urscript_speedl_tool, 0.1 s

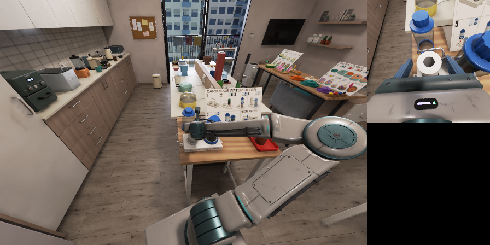R 56 473 545, -2 61 79, 100 0 3, 86. Base. Camera 622, 0 63 78, 100 0 0

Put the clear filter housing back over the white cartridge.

speedl(in_tool([0.151, -0.028, 0.052, -0.06, -0.58, 0.06]), a=5)
rq_move(62)
set_base([0.000, 0.000, 0.00])
